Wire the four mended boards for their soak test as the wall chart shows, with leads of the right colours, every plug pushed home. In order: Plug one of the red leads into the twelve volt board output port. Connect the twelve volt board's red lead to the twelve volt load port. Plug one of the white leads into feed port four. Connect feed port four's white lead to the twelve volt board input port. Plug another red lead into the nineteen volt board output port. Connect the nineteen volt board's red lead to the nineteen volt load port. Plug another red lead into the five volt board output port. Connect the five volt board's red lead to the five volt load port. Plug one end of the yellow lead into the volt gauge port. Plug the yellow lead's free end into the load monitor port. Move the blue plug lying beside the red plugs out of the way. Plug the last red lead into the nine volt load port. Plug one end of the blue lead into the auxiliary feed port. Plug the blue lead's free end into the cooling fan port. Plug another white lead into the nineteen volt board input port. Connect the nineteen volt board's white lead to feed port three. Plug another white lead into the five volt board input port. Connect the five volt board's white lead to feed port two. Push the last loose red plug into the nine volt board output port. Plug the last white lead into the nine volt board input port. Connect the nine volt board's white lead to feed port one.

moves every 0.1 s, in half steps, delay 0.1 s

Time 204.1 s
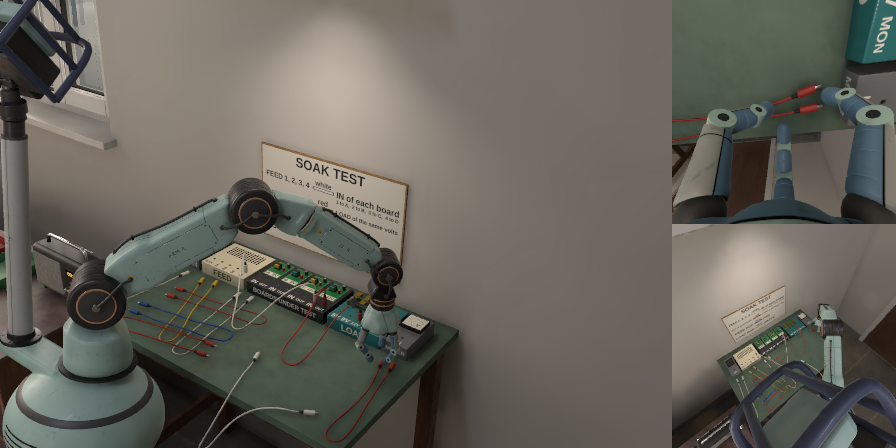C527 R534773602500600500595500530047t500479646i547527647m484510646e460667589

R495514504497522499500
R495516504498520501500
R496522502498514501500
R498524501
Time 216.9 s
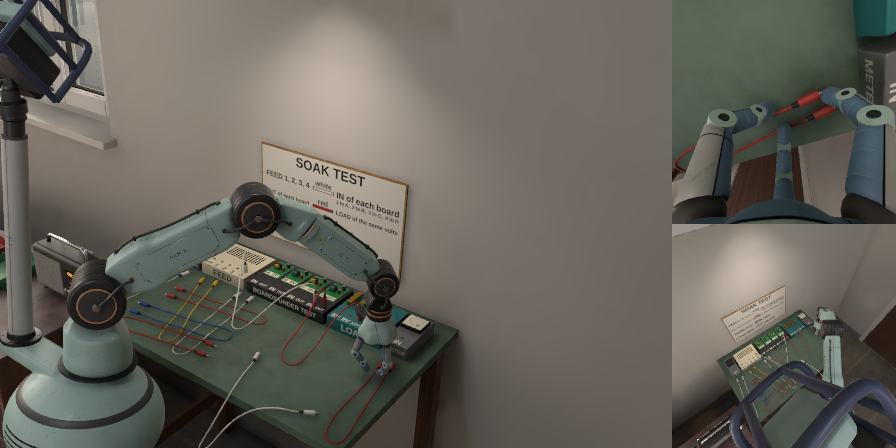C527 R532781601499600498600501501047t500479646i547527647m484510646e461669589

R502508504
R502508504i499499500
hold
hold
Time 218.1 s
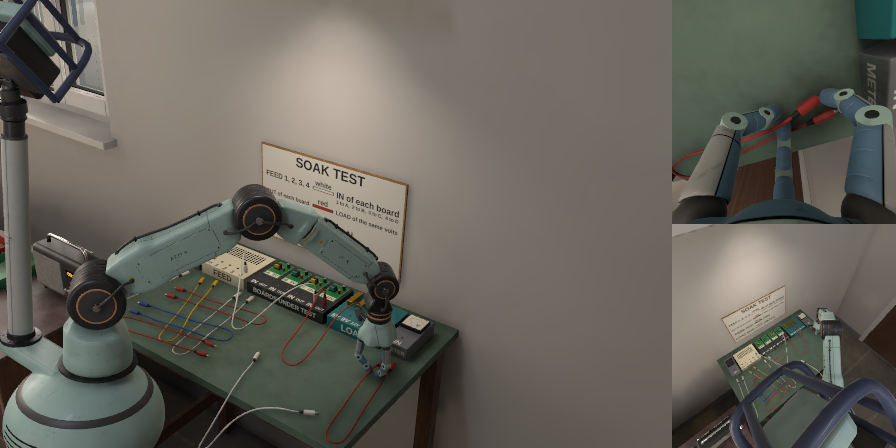C527 R532782601499600499600501501035t500489647i545527647m489506647e462671590

Rt500502499i503501500
Rt500501499i503499499
Ri501498499
Ri499499500
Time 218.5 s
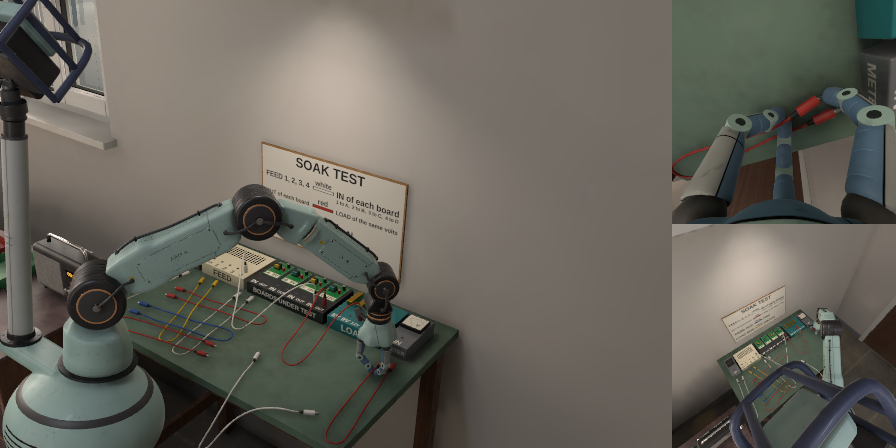C527 R532783601499600498600501501032t500493646i549528647m493505646e462671590

hold
hold
Ri499500500
hold
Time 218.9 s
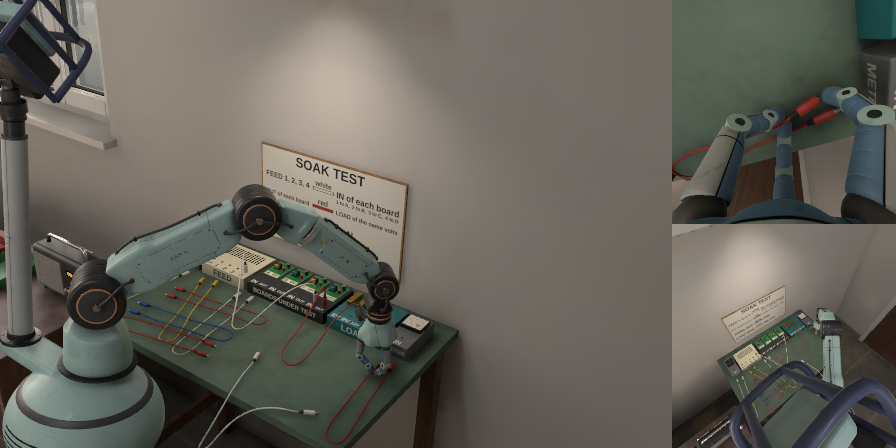C527 R532783601499600498600501501031t500493646i548527647m493504646e462671590

hold
R499500498509500496500
R498498496521500489500
R498496494530500485500
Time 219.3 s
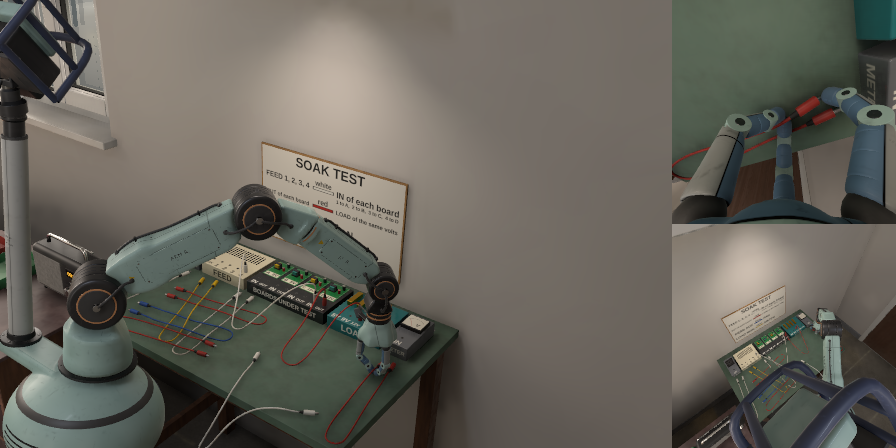C527 R532783601500600501600500501031t500493646i548527647m493504646e462670589

R497494493532500484500
R498496494530500483500
R496498495530500483500
R498496494530500483500
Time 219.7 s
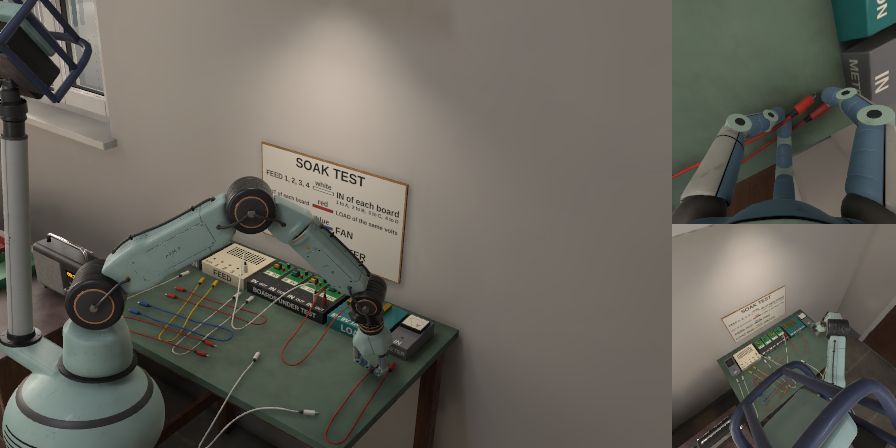C527 R532782601513596523599487500031t500493646i547527647m493505646e460663583

R498496494532500484500
R498498494532498484500
R498500494530498483500
R498502496530500483500
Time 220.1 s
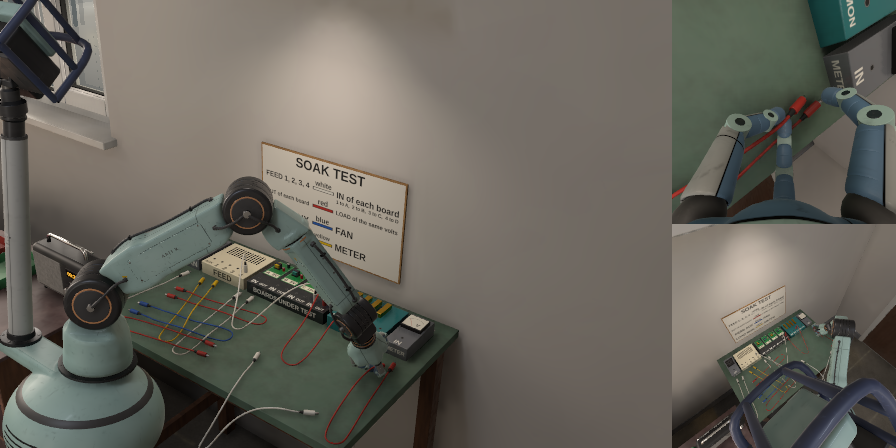C527 R532781601524586545597475495031t500493646i547527647m493505646e460661577

R498502496532500484500
R498502494531500482500
R498502496531500482500
R498504496521500489500
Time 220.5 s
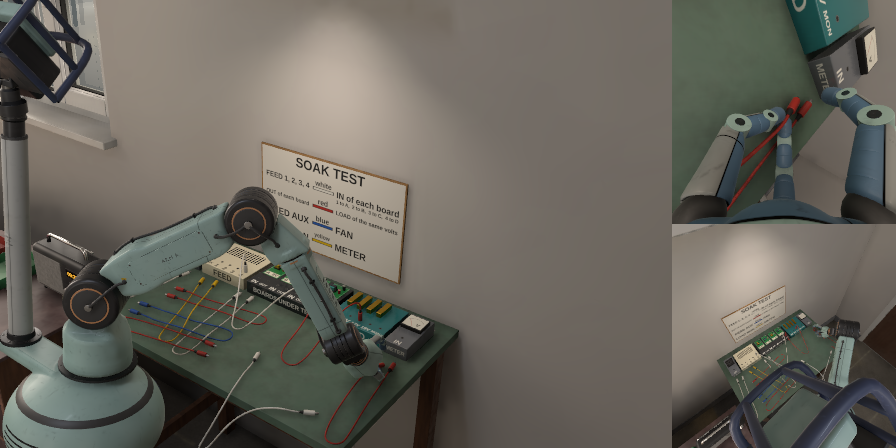C527 R531781600535570563593465488031t500493646i547527647m493505646e462665570

R501502497508500494500
hold
hold
hold
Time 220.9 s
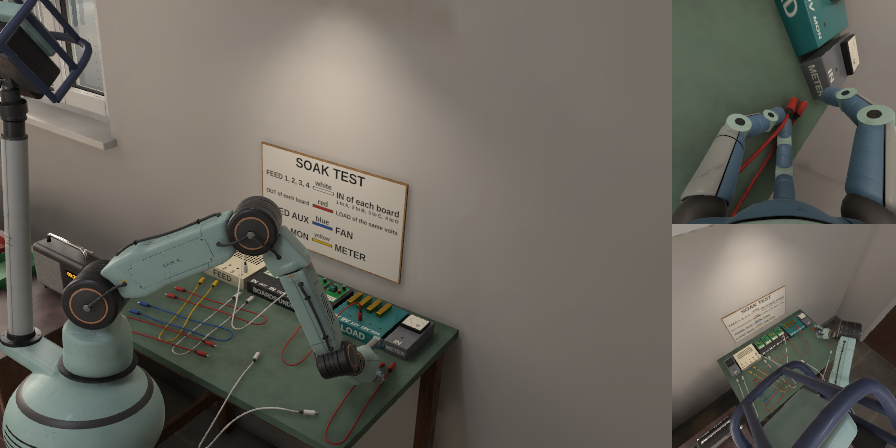C527 R532781600538562569591461485031t500493646i547527647m493505646e464668568

hold
Ri495497500
Ri488493501
Ri494497503
Ri494497503
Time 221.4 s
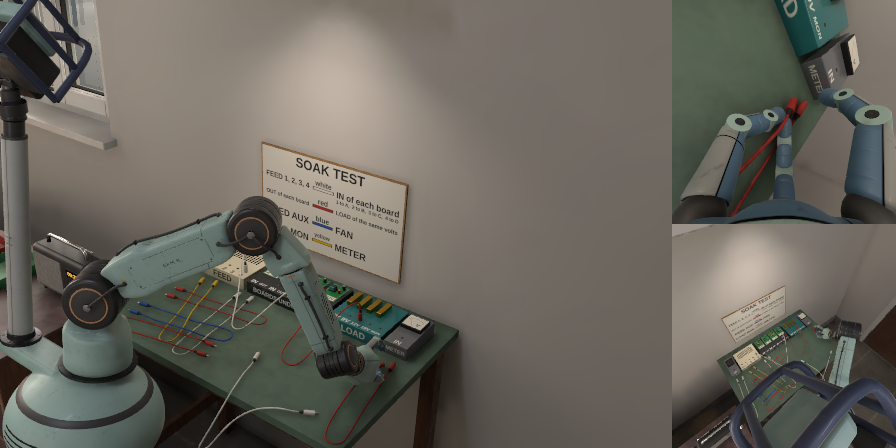C527 R532781600538562569591461485027t500493646i543525647m493505646e464668568

Ri494496503
Ri492495502
Ri491494501
Ri489494500
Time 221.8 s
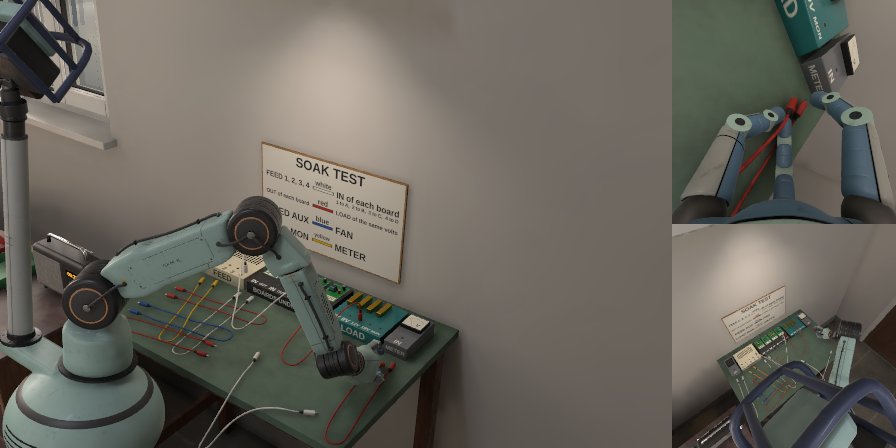C527 R532781600538562569591461485021t500493646i535520651m493505646e464668568

Ri489494499
Ri489494498
Ri489493498
Ri489494498
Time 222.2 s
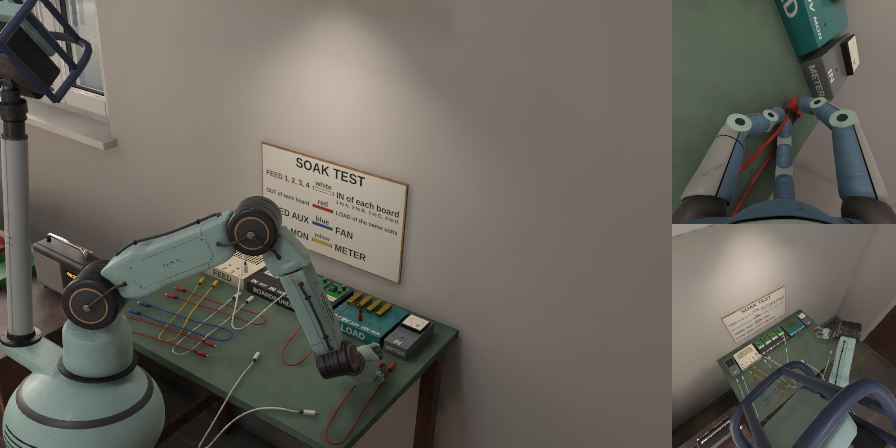C527 R532781600538562569591461485012t500493646i523513650m493505646e464668568

Ri489494498
R500498500i489494497
R500496500
R500494500i489494494m502499499
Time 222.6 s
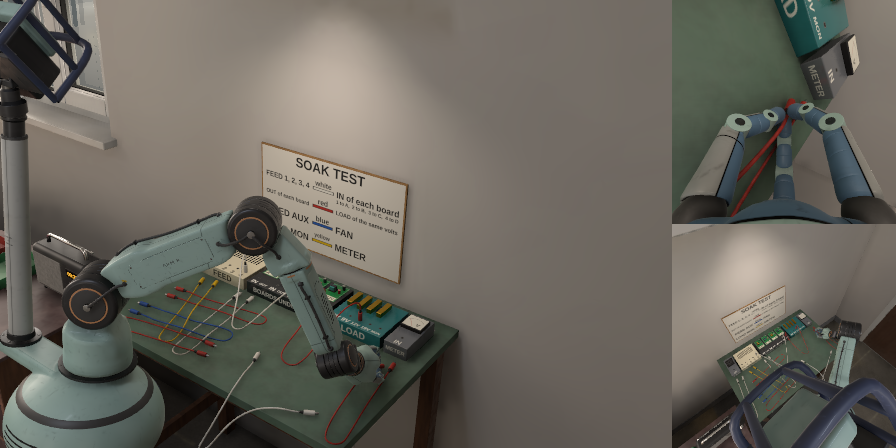C527 R532781600538562569591461485003t500493646i511506648m493504647e464668568

R500490500i488493493m504498498
R502470506502500504500t500503499m506498497
R502446510502498506500m508498496
R504420514501496508500t500505498m510498495
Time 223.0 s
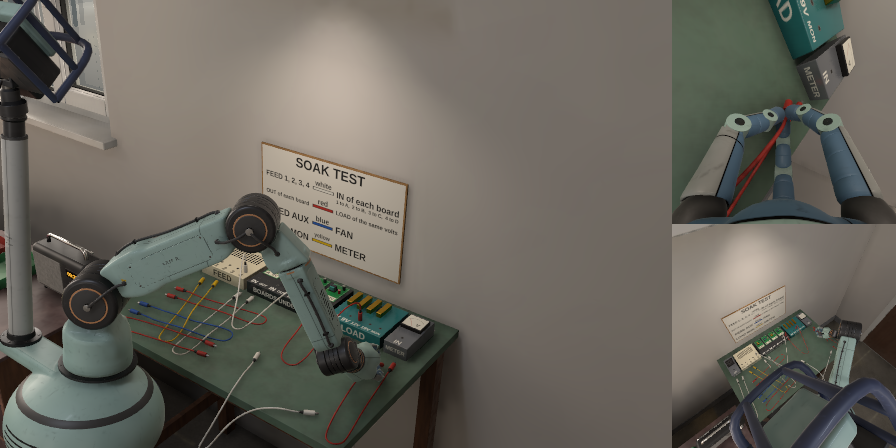C527 R532777600538562569591462484001t500493646i509505648m492503646e463665568

R505404517498496512500m511498494
R506398519496498511500
R506394519495498509500
R503398518495498509500
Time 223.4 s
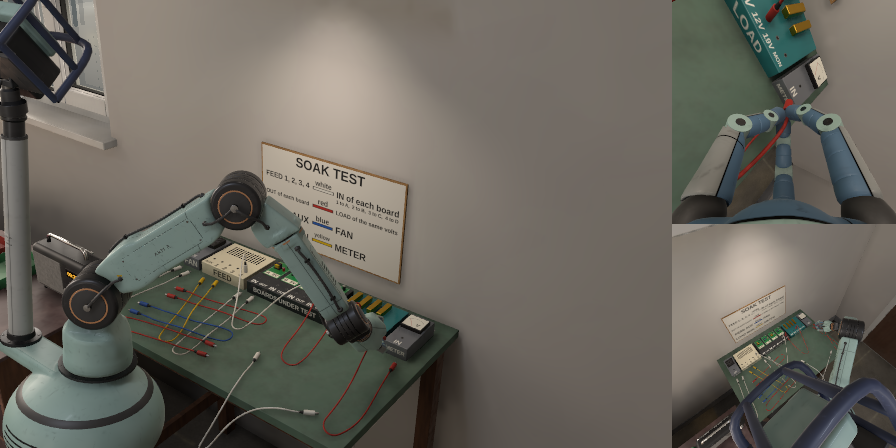C527 R533757604532565569594468487001t500493646i509505648m493503646e454653570

R503396518492500508500
R502398521489500505500
R497402528489500505500
R482414545488500507500
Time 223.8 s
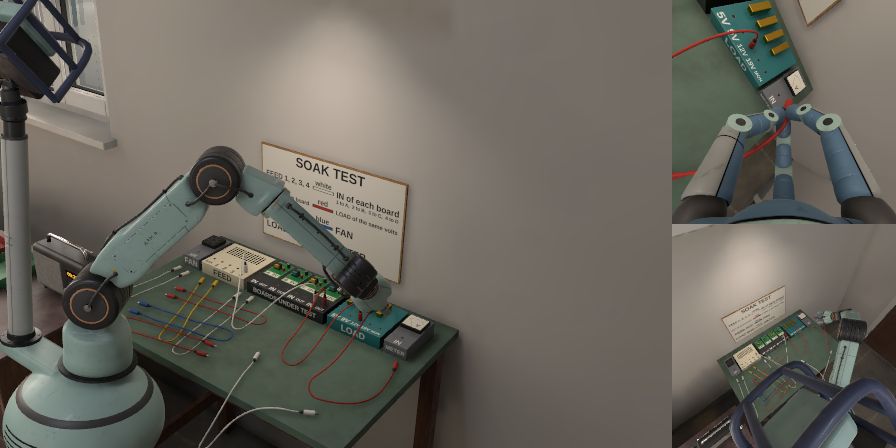C527 R533735608528571565595472489001t500493646i509505648m493503646e444642574

R468432562487498510500
R453468573487496516500
R443498579485496522500
R441520580482498523500
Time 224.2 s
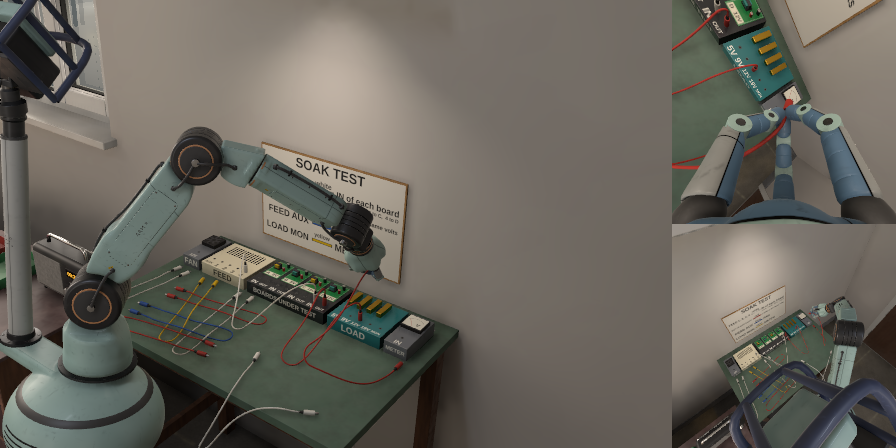C527 R526721620522578558597479492001t500493646i509505648m493503646e434635580

R440530578479498522500
R438532579478498520500
R439532576479498518500
R439532576478498516500
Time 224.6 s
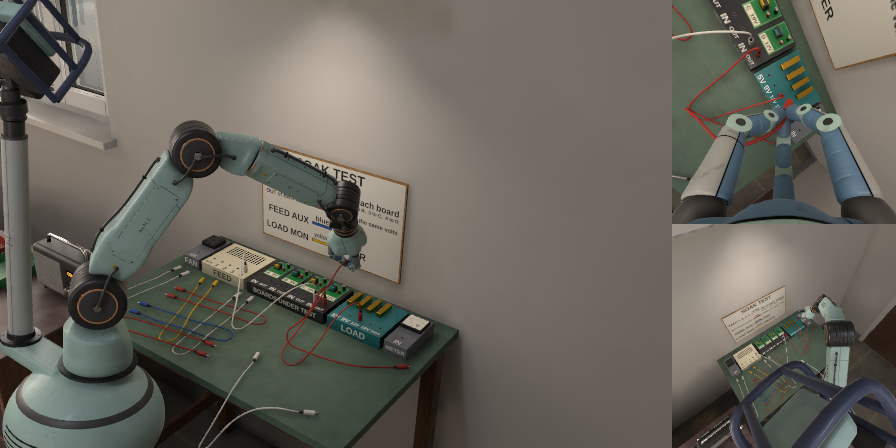C527 R512727637507589545600494496001t500493646i509505648m493503646e432635589

R436534580477498512500
R438534579477500508500
R437536577476500504500
R438542574475500502500
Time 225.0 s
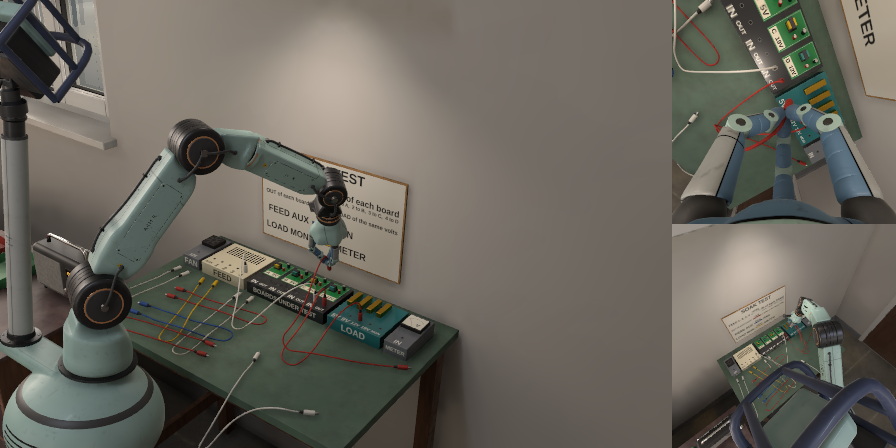C527 R498735654498596529600503497001t500493646i509505648m493503646e430638599

R443552570476502499500
R454568559476504499500
R466578543475506498500
R482578523481506497500
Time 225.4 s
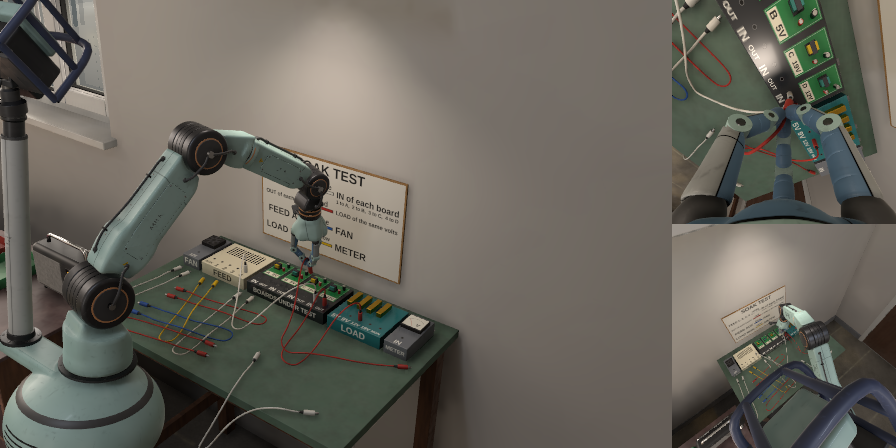C527 R486747668498599510600502495001t500493646i509505648m493503646e429644612

R493566509490504498500
R498538501
R499510498500502500500
R499500498
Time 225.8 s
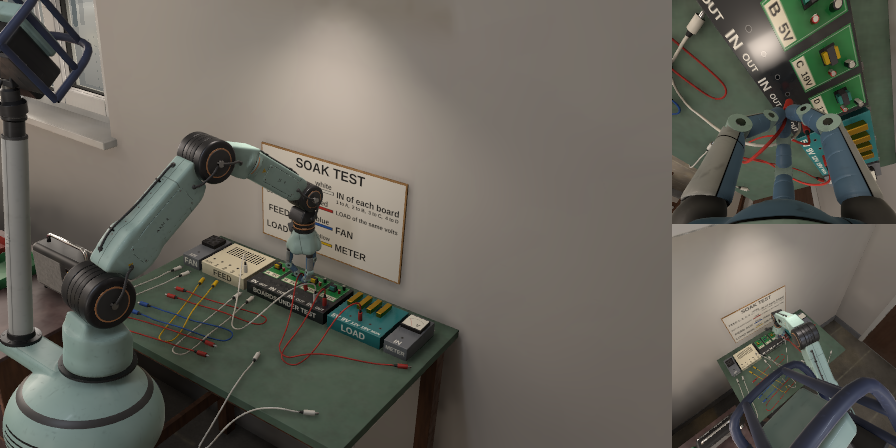C527 R484760671500600500600500492001t500493646i509505648m493503646e431652619

hold
hold
R495504504t500501499m502499499
R491510508m504499498
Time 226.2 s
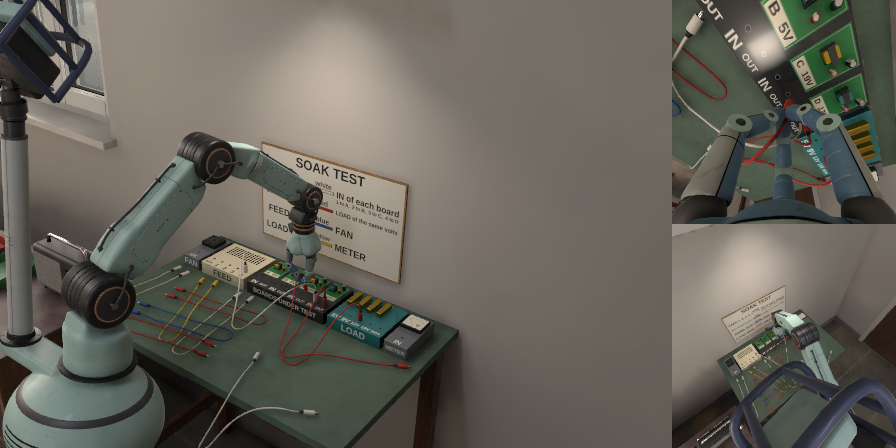C527 R484760671500600501600500491001t500493646i509505648m493503646e431652619

R493510505m505499498
R498506501t500503498m507499497
Rt500504498m509499496
Rt500505497m511499495
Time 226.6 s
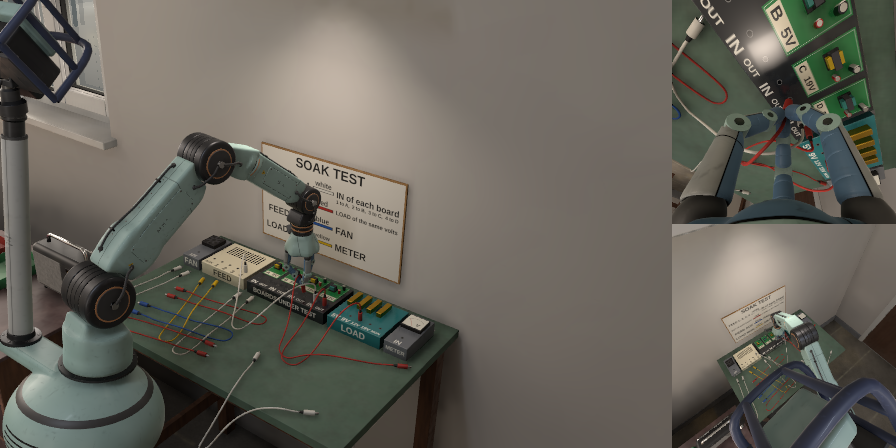C527 R483762672500600500600500491001t500493646i509504647m493503646e431653620

hold
hold
R502506499
R504510498
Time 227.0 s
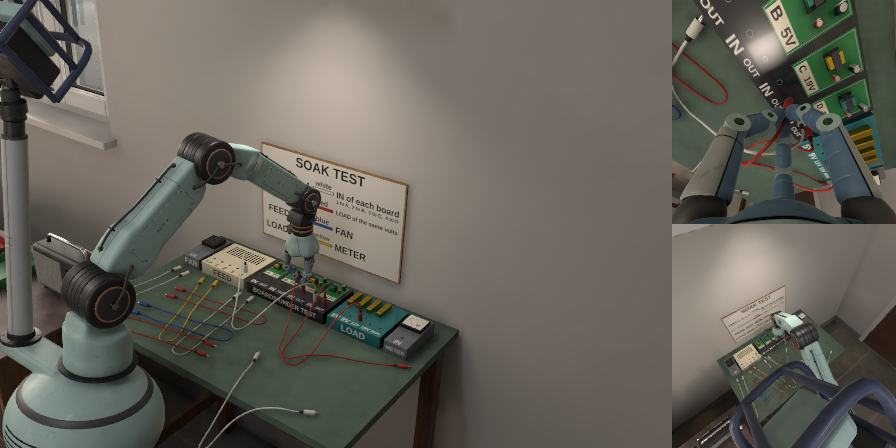C527 R483762672500600501600500491001t500493646i509505647m493503646e431653620

R504510498
R502508499
hold
hold
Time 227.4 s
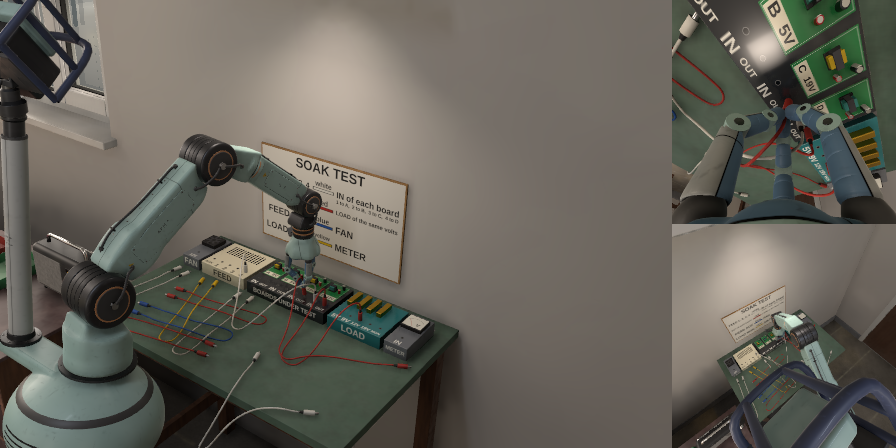C527 R483764672500600501600500491001t500493646i509505647m493503646e432654620

R503500501
R506500504
R509502505
R508502503
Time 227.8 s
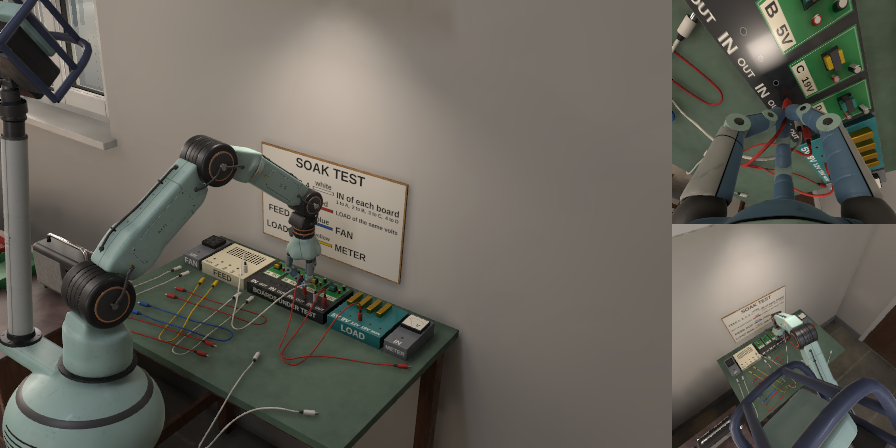C527 R484764672500600500600500491001t500493646i509504647m493503646e432654620

R505502502
hold
hold
hold
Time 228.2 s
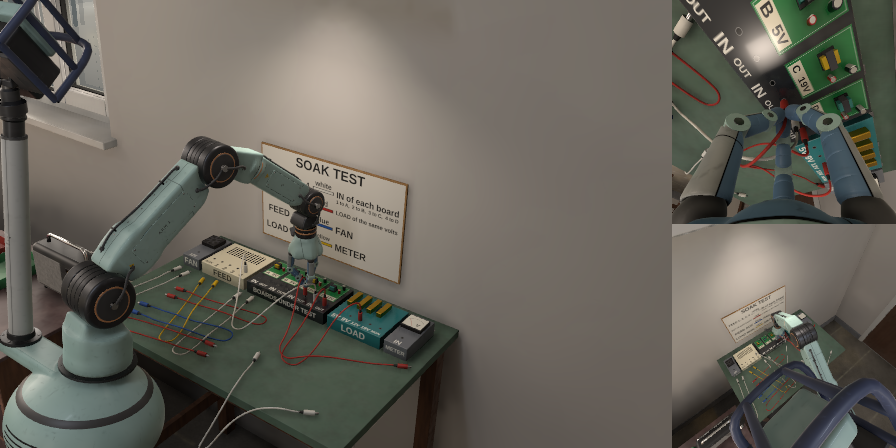C527 R485764672500600500600500491001t500493645i509505647m493503646e433655621

R500504500
R500510500
R500514500t500502500m502500499
R500514500m503500499
R500512500t500504500m505501498
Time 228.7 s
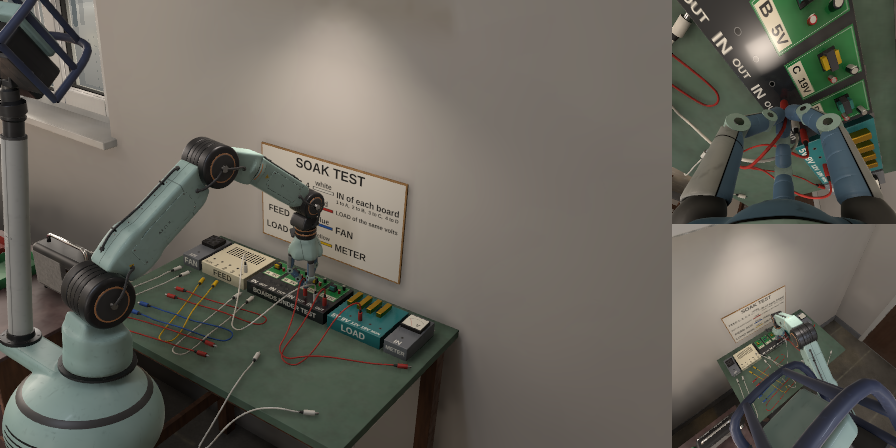C527 R485765672500600501600500491001t500493646i509505647m493503646e433656621

R500514500m507500498
R499516498t500505500m509500497
R499516498t500504499m510498496
R499516498
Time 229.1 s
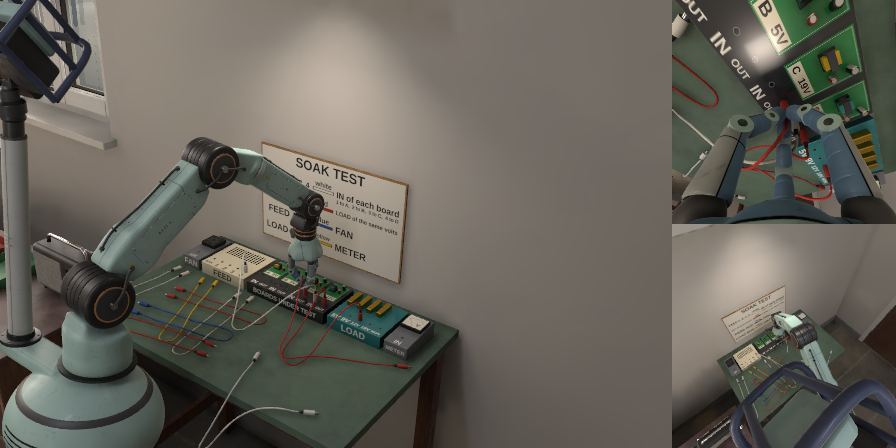C527 R485766672500600501600500491001t500494647i509506647m493504646e433656621

R500518500
hold
R500516500
R500514500
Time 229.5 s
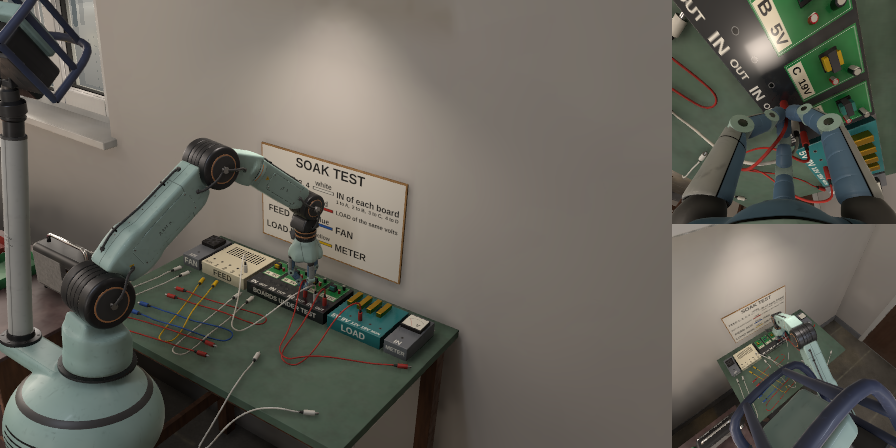C527 R485767672500600501600500491001t500493647i510505647m493504646e433657621

R500516500
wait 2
R499504498
R499494498
R500494500
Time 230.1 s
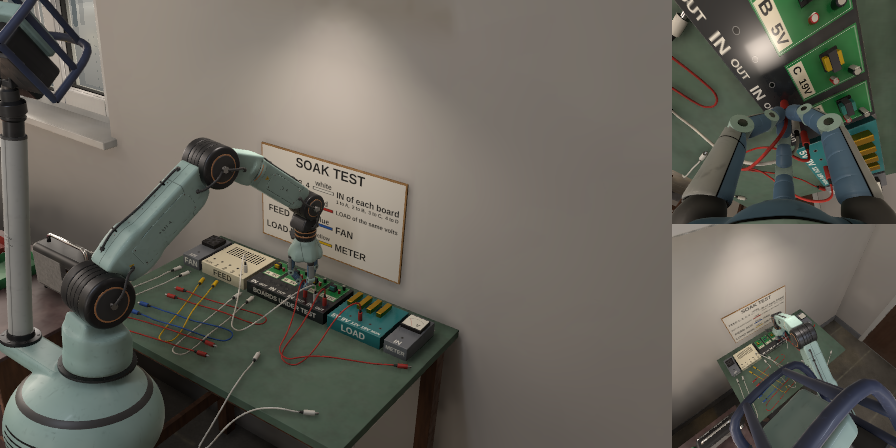C527 R485766672500600501600500491001t500493647i510505647m493504646e433656621

Rt500501498m501499499
Rt500501496m503499498
Rt500502495m504498497
R500496500t500505494m507498496
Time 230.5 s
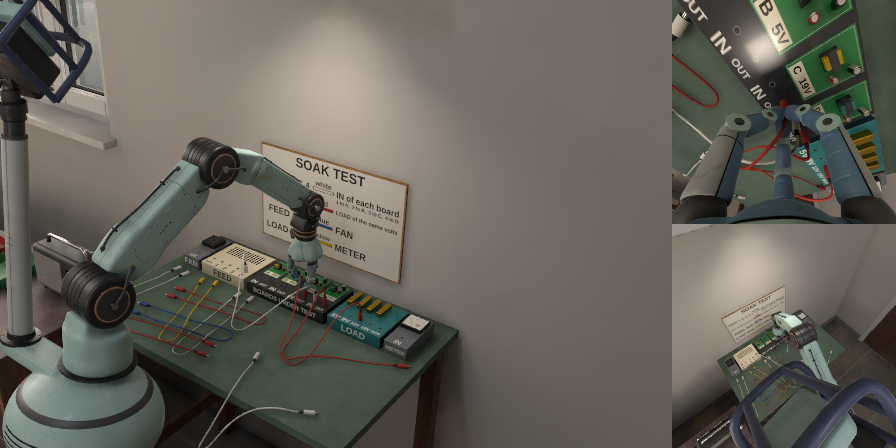C527 R485766672500600500600501491002t500492646i508504647m492503646e433656621

Rt500493498i507504500m494505500
Rt500492498
Rt500488502i506504500m494505500
Rt500492503i508505500m493504500
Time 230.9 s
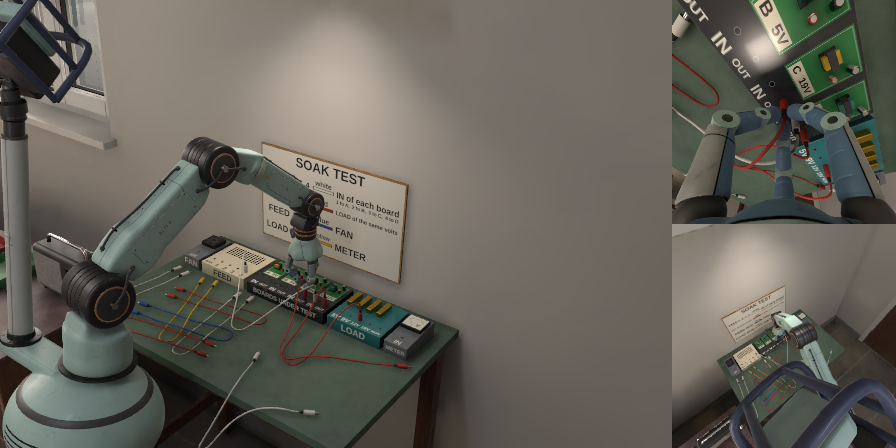C527 R485765672500600501600500491013t500486643i513507647m488506646e433656621

Ri508505501m496503501
Rt500499502i509506501
Ri510506501
Rt500500501i510506501
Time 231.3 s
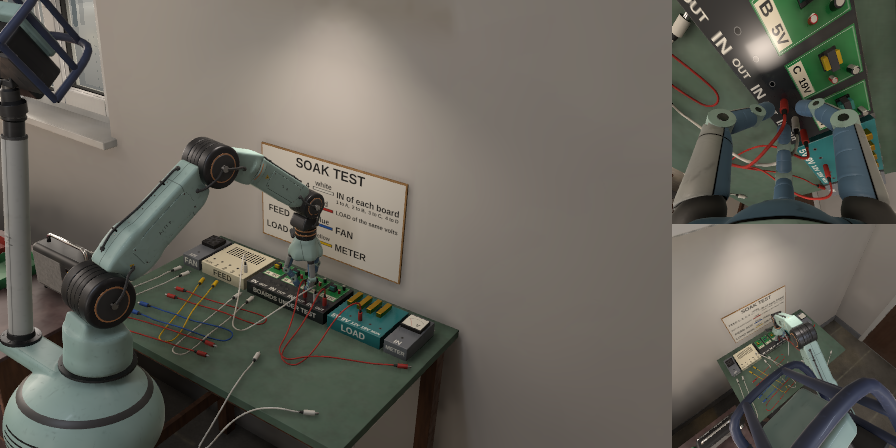C527 R485765672500600501600500491028t500479646i522513647m483510647e433656621

Ri510506500
Ri510506500
Ri510506500
Ri511506499
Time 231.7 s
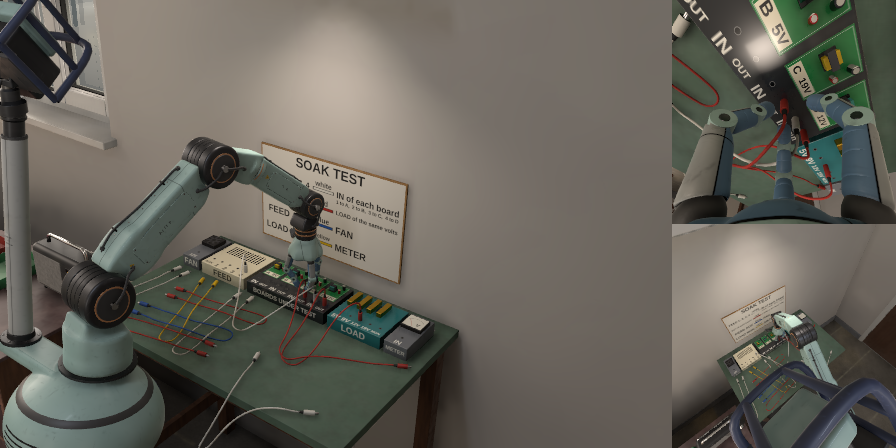C527 R485765672500600500600500491037t500479647i534520648m483510647e433656621

Ri511506499
R503494503
R510466513
R518438521
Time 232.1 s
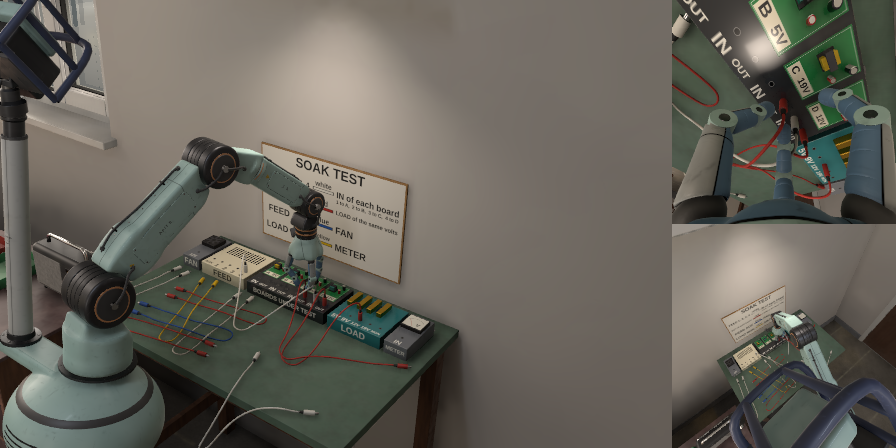C527 R486764673500600500600500491046t500479647i545526647m483510647e433656621

R523418514500506500500
R530414494500514500500
R545442457500524500500
R560478426498532501500
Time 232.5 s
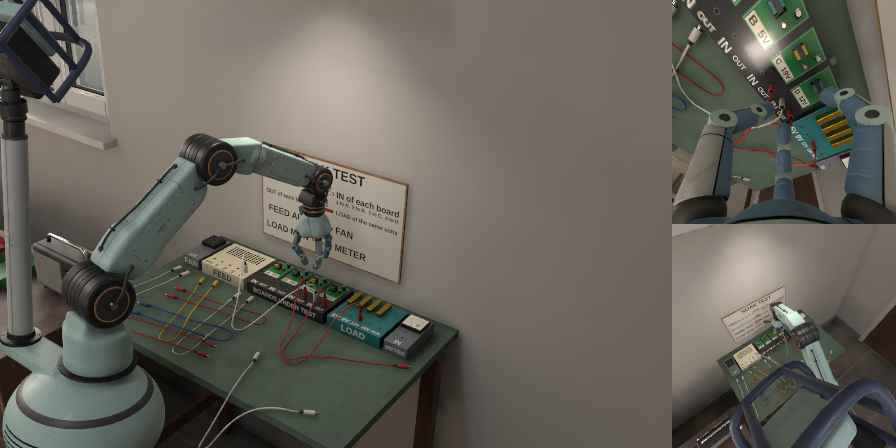C527 R492747673500600501599500484047t500479647i546527647m483510647e432653619

R570496415500536500500
R568502414500538500500
R567502412497538499500
R566502415497536499500
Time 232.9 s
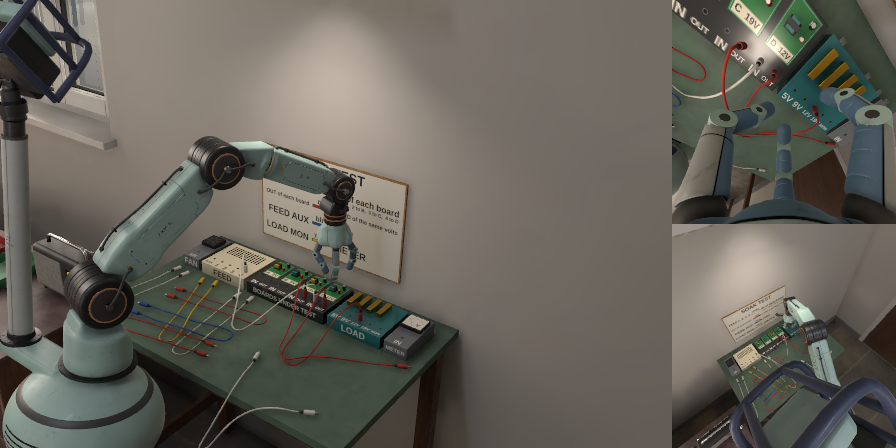C527 R506746655500600501590501457047t500479647i546527647m483510647e438652611

R567502412500536500500
R567504412500536500500
R568504414499536498500
R570502414499536498500
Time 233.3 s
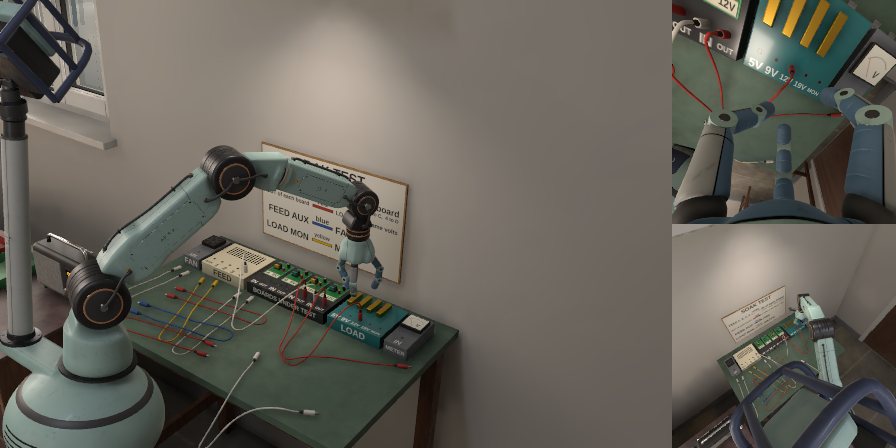C527 R521747636500600500575501434047t500479647i546527647m483510647e445654603

R569502412499534498500
R564508416499532498500
R558528423500532500500
R552552434500530500500
